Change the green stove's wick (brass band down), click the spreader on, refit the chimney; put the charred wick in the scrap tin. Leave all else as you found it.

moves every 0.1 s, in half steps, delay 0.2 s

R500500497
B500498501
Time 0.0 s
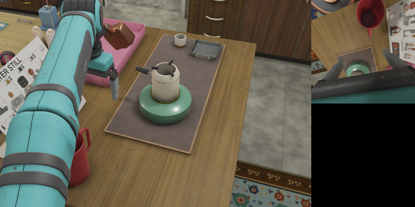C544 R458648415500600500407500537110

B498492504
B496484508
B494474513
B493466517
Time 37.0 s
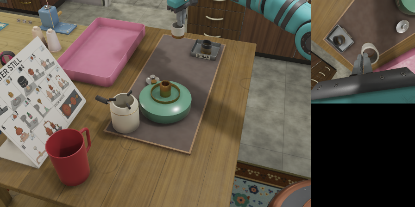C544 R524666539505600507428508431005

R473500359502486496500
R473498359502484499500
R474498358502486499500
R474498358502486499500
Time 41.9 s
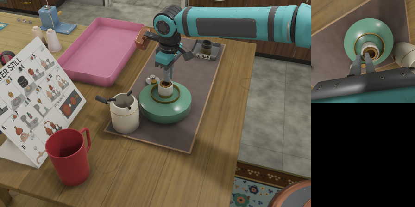C544 R510682472500600501448500414013

R449488601
R443500615498500501529
R443520615
R448542609
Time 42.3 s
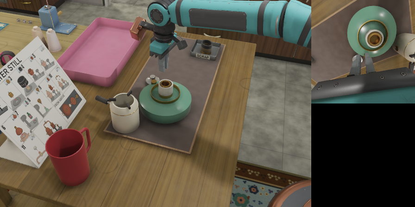C544 R505678483500600500448500414013

R459576584
R474598556
R488598528
R498580511
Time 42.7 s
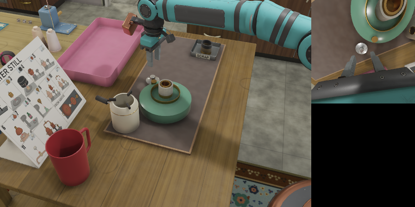C544 R496685500500600499448499414042

R502552503
hold
hold
hold
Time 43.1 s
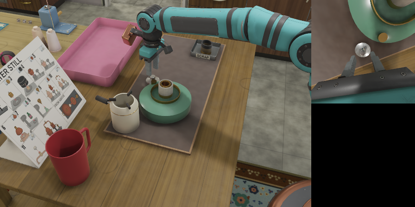C544 R495698502500600500448500414042

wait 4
R503500500
hold
hold
R503512500
R503524500
R503536500
R502540499
R503538498
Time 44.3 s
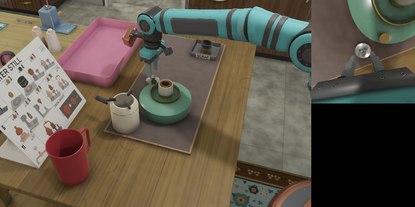C544 R495700502499600500448500414042

R503534498
R503522500
hold
hold
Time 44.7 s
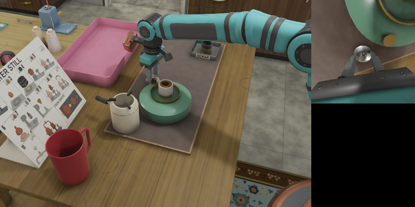C544 R495706502500600500448500414042

R502500499500500500467
hold
hold
hold
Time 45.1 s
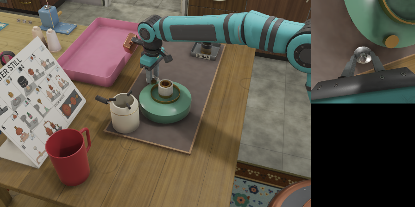C544 R495707503500600500448500414036

R503498500
R503482500
R503458500
R502420499
R503390498
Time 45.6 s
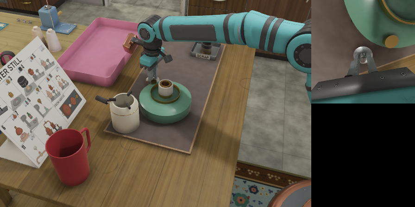C544 R495707502500600500448500414020

R504370492
R509364481
R519380452
R532406421
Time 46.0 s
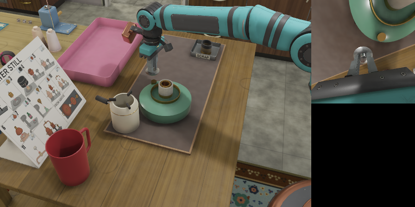C544 R495692502500600500448500414020

R542442391
R549470376
R550492371
R548502375
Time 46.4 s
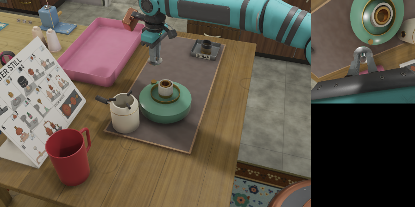C544 R499675492500600500448500414020

R538512399
R529518430
R515518462
R508512484
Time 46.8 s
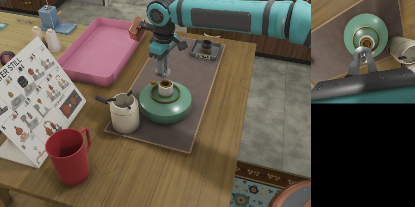C544 R506674472500600500448500414020

hold
hold
hold
R503506500
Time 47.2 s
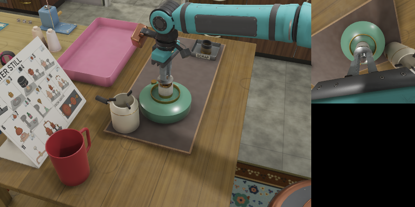C544 R508677467500600500448500414020

R503514500
R504522499
R504524499
R504526499
R502526499
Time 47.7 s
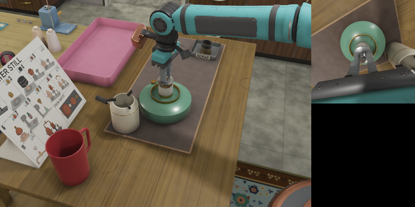C544 R508678467500600500448500414020

R502528499
R502532499
R502540499
R502548499
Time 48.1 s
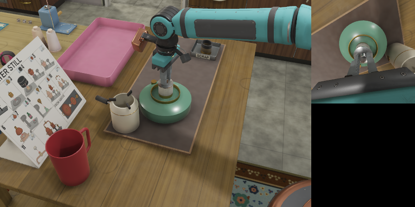C544 R508681467499600500448500414020

R502548499
hold
hold
R502536499
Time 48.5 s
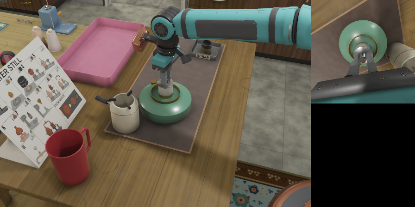C544 R508681467498600501448500414020

R502522499
R502510499
R502498499
R503496498
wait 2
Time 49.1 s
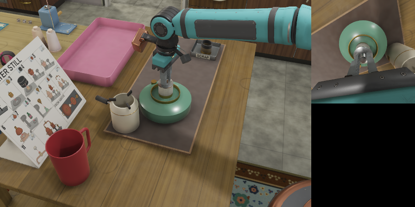C544 R508681467499600500448500414020

hold
R503496500500500500530
hold
hold
hold
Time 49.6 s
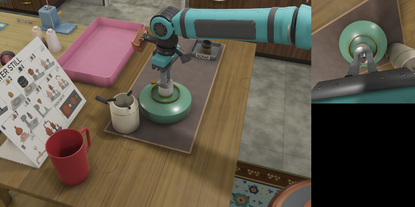C544 R508681467500600500448500414020

hold
hold
R503492498500500500540
R503476498500500500540
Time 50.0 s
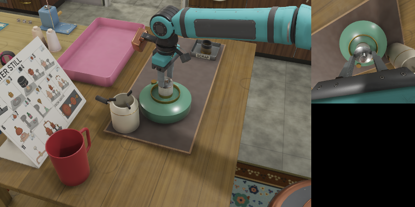C544 R508681467500600500448500414050

R490460490500500500539
R467450475
R438458458
R414476442
